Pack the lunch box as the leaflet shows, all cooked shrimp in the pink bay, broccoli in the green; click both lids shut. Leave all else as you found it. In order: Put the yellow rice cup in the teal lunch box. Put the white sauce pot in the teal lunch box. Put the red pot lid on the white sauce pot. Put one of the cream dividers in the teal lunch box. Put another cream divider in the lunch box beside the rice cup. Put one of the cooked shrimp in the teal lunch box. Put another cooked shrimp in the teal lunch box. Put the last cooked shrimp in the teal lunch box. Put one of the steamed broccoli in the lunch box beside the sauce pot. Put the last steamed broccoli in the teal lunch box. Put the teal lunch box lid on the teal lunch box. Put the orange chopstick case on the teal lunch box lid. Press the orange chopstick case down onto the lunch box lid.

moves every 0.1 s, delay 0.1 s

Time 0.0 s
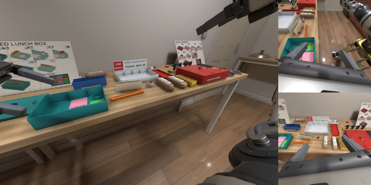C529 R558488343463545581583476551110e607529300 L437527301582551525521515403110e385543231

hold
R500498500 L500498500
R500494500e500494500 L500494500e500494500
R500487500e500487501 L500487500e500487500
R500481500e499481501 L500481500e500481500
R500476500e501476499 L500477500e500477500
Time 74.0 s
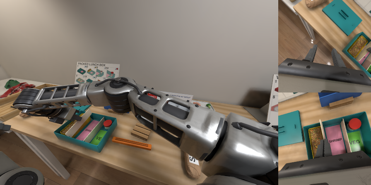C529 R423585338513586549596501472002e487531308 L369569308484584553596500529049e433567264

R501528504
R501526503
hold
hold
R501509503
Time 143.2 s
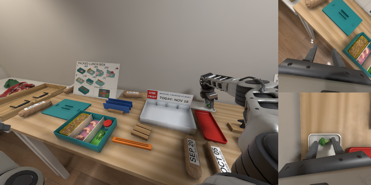C529 R627600383539592497492500400045e594536314 L369569308484584552596500529049e434566263

hold
hold
hold
R500500500500500500497
R500500500500500500496
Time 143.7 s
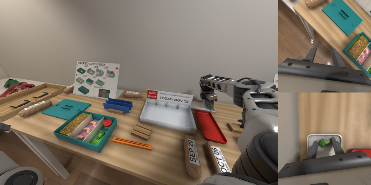C529 R628602383539592497492500400045e594536315 L369569308484584552596500529049e434566263

hold
R500500500500500500497
hold
R500500500500500500497
hold
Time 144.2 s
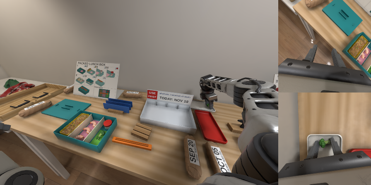C529 R628602383539592497492500400036e594536315 L369569308484584552596500529049e434566263

R500500500500500500497
hold
R500500500500500500497
hold
hold
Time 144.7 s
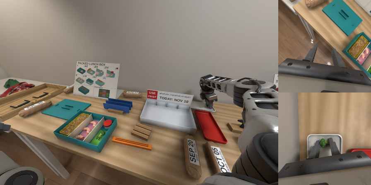C529 R628602383539592497492500400030e594536315 L369569308484584552596500529049e434566263

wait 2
R500481500e503491498 Le501500500
R498463499500499500500
R494459493500496500500
R489466486500492500500
R482475479500488500500
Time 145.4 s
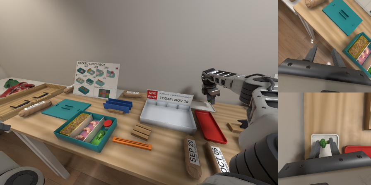C529 R627591382539592498495500400030e598532311 L369570308484584552596500529049e434566263

R475482473499484501500
R472486470499482501497
R470488470499481501496
R469490471499481501500
R467491473499481501500e511509476
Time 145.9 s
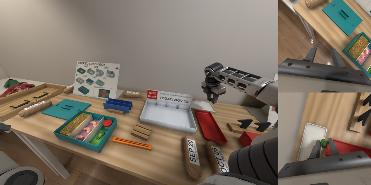C529 R614580368537592509523500403028e611536294 L369570308484584552596500529049e434566263

R464492475499481501500e507510482
R462493478499481501500
R460496480499481500500
R459498481498481500500
R458498483498481501500
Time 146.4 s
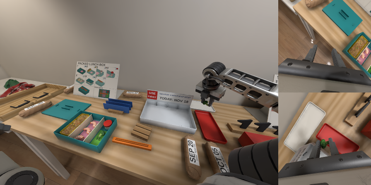C529 R595576356531593521555500417027e615540284 L369570308484584552596500529049e434567263

R457498484498481501500
R456498484499481500500e496500509
R456499484499481500500
R457498484498481501500
R457498483498482501500
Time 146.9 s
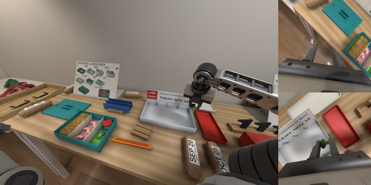C529 R572575347523593528581498441027e614539287 L369569308484584552596500529049e434566263

R456498483499482501500
R456498484499481500500
R457498484499481500500
R457498483499481501500
R457498483499482501500
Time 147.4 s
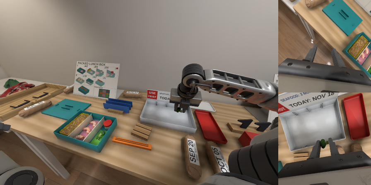C529 R548574338512594532596497472027e609534297 L369569308484584552596500529049e434566263

R456498484499482500500
R456498483498481500500e475486529
R457498483498481501500e473483526
R457498483499481501500
R456498483499481501500
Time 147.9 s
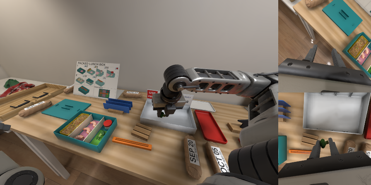C529 R525573329500595532600498507027e597528312 L369570308484584552596500529049e434566263

R456498482499481500500
R457498482499482500500
R457498483499482501500
R457498483499481501500
R457498483499481501500e459489513
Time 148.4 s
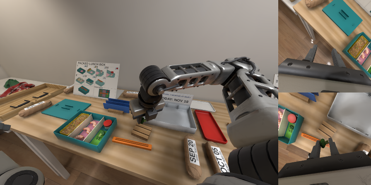C529 R502572320489595529592498540027e577520325 L369569308484584552596500529049e434566263

R457499483499481500500e459489511
R457500486499481500500e461495509
R457502491499481500500e464499507
R458505496499482501500e466501504
R458506500499482501500
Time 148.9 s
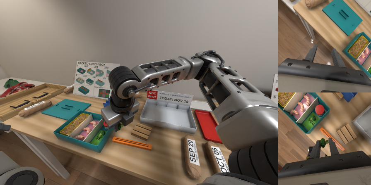C529 R478572312481596522572499569027e555517331 L369570308484584552596500529049e434566263

R459509505499481500500
R459511509500481500500
R460512512500481500500
R461513513500482500500
R467516512500485500500
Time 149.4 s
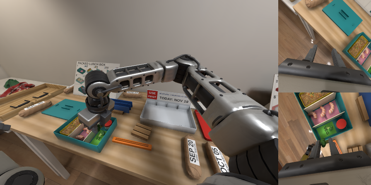C529 R456577315475596513544500590027e538521332 L369570308484584552596500529049e434566263

R475519510500489500500
R487519506500494500500
R496516502
R500509500
hold
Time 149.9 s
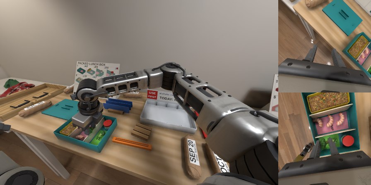C529 R445586319474596508528500596027e530527331 L369570308484584552596500529049e434566263

hold
hold
hold
R501512499
R501524498
R501530499
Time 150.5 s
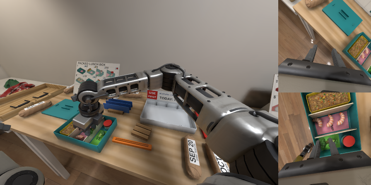C529 R445587319473596508528500596027e530528331 L369570308484584552596500529049e434566263

R500528500
R500523500
R500516500
R500508500
hold
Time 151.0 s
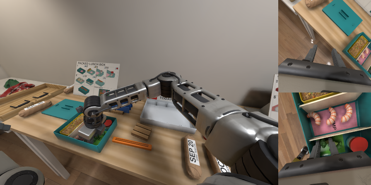C529 R446601319474596508528500596027e529535331 L369570308484584552596500529049e434566263

hold
hold
R500500500500500500513
hold
hold
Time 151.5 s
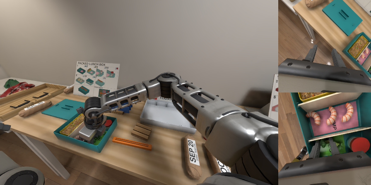C529 R446602319474596508528500596040e529535331 L369570308484584552596500529049e434566263

hold
R500489500e501492501
R500471500e501482500
R500456500e503477500
R500452500e503475499
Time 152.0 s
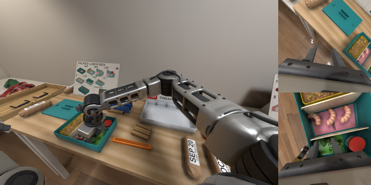C529 R446599319474596508528500596040e529532331 L369570308484584552596500529049e434566263

R500458500
R500468500
R500480500
R500491500
hold
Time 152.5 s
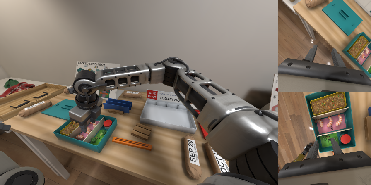C529 R446577319474596508528500596040e530522331 L369570308484584552596500529049e434566263

hold
B499500501
B499500507
B500500517
B500500530
L499500499 B500500543
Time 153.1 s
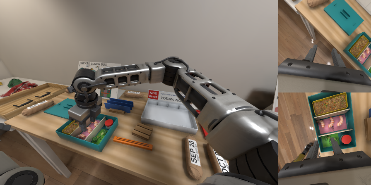C529 R446576319473596508528500596040e530522331 L369570308484584552596500529049e434566263

R499500499 L499500498 B500500554
R499500499500499500500 B500500562
B500500569
B500500574
L499500499 B500500577
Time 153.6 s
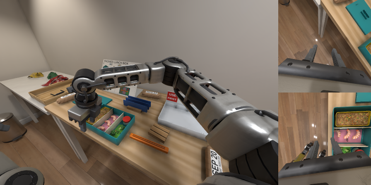C529 R445577319474596508527500596040e530522331 L369570307484584552596500529049e434566263

R499500500 B500500578
B500500576
B500500572
B500500567
B500500559
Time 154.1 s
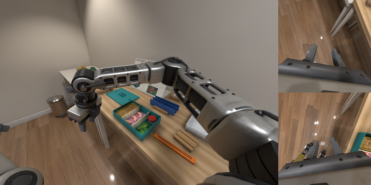C529 R445577319474596508527500596040e527522331 L369570307484584552596500529049e432566261

R501500500 L501500501 B500500549
B500500538
B500500526
L501500501 B500500514
R501500501 L501500502 B505500504
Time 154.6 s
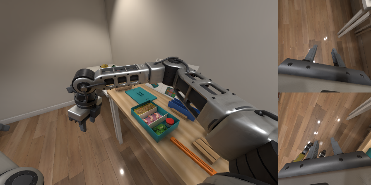C529 R445577319474596508527500596040e530522331 L369570307484584552596500529049e434566263

B518500501
B534500501
B546500503
R499501501 L499502501 B552500503
B551500503
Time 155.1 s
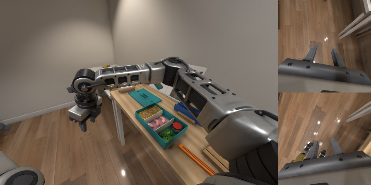C529 R446577319473596508527500596040e530522331 L369570308484584552596500529049e434566263

B543500503
R500499500500501500500 B529500502
B513500501
hold
R501499498
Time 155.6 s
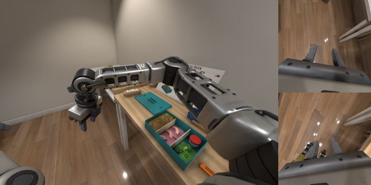C530 R446577319474596508528500596040e531522330 L369570308484584552596500529049e434566263

hold
hold
hold
hold
R515499519501504501505
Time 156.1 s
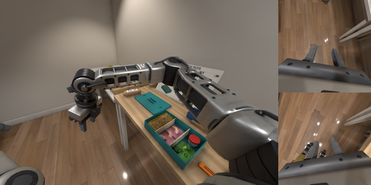C529 R446576319474596508528500596040e530522331 L369570308484584552596500529049e434566263

R529497537502508502500
R536496546502510503500
R536496545502510503500
R535497545502510503500
R535497545502510503500
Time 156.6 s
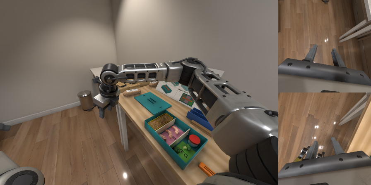C529 R461575338471595515542499591045e547523333 L369570308484584552596500529049e434566263

R536497545502510503500
R536496545502510503500e532501494
R536496545502510502500e529500493
R535496545503509502500e525501493
R535497545503510503500
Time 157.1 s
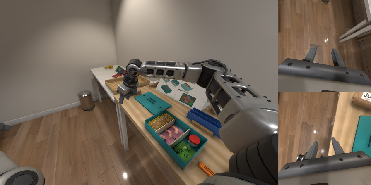C529 R481573362470592524558498581045e565525330 L369570308484584552596500529049e434566263

R535497545502510503500
R536497544502510503500
R536496545502510503500
R536496545503510503500
R535496545503510502500
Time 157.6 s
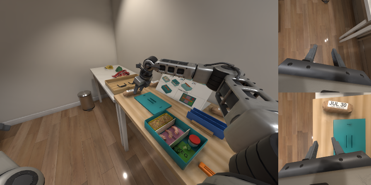C529 R500571386469589533572499569045e575527327 L369570308484584552596500529049e434566263

R536497545502510502500
R534497543502509503500
R529502536502508502500
R522508528502506501500
R512513516502504501500
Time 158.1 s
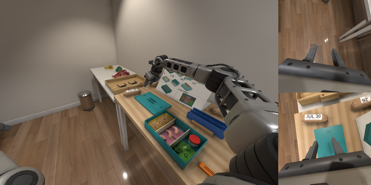C529 R516570406471587540582500558045e575529327 L369570308484584552596500529049e434566263

R504514505e500501501
R500509500
hold
hold
hold
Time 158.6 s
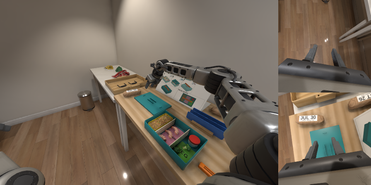C529 R519576410472586543584500555045e575530327 L369570308484584552596500529049e434567263

hold
R504517493
R508535486
R511543484
R509539485
R507533488
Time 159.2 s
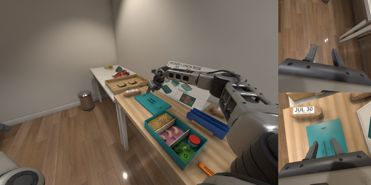C529 R522587406472586543584500555045e580534325 L369570308484584552596500529049e434567263

R505526491
R504519494
R503513496
R502507498499500500500
hold
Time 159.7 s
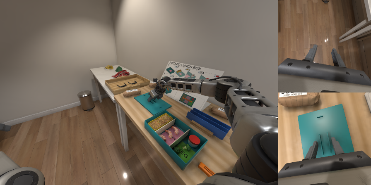C529 R525600401472586543584500555045e583537322 L369570308484584552596500529049e434567263

hold
R500501500500500500460
R500501500500500500460
R500501499500500500463
hold
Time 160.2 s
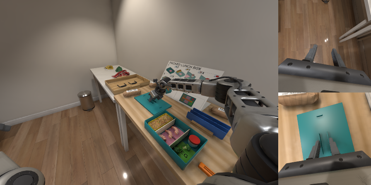C529 R525601401472586542584500555030e583538323 L369570308484584552596500529049e434567263

hold
hold
R500481500
R499462500
R497452499500499500500
R493458494500498500500
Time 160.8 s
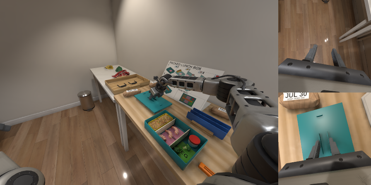C529 R525593401472586542584500555031e584536322 L369570308484584552596500529049e434567263

R484469486500496500500
R474480476500494500500
R466490468500493500500e500494500 Le500500501
R462495463500491500500e498495501
R460497461500490501500e495497503
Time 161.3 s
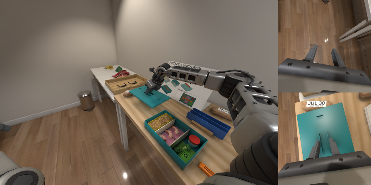C529 R514579391469586540579500562031e585531321 L369570308484584552596500529049e434566263

R459497461500491501500e491496505
R459497461500491500500e488498507
R459497461500490500500e485498508
R459497461499490500500
R460497462500491500500
